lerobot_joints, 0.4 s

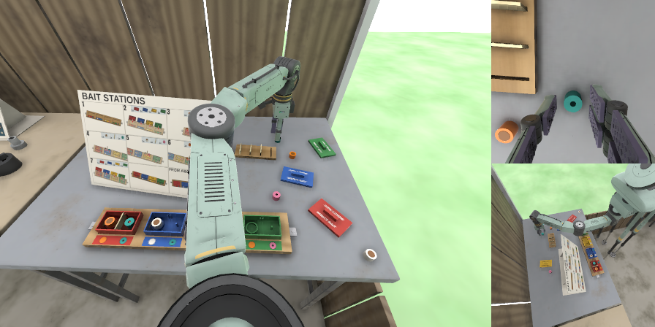R joints -5 100 94 55 -101 -92 53, 844 -251 44, 0 0 -100, 98 -21 0, 39. Torso joints 612. Base. Camera 235 -14 523, 69 -12 -72, -17 -98 0
{"j1.pos": -5.3, "j2.pos": 99.9, "j3.pos": 94.3, "j4.pos": 54.7, "j5.pos": -100.5, "j6.pos": -92.2, "j7.pos": 53.0, "grip.pos": 33, "t1.pos": 612.0, "forward.pos": 0.0, "left.pos": 0.0, "turn_left.pos": 0.0}

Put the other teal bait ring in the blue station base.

{"j1.pos": -5.4, "j2.pos": 99.7, "j3.pos": 96.2, "j4.pos": 55.2, "j5.pos": -101.6, "j6.pos": -90.4, "j7.pos": 53.0, "grip.pos": 33, "t1.pos": 612.2, "forward.pos": -0.1, "left.pos": 0.2, "turn_left.pos": 0.0}
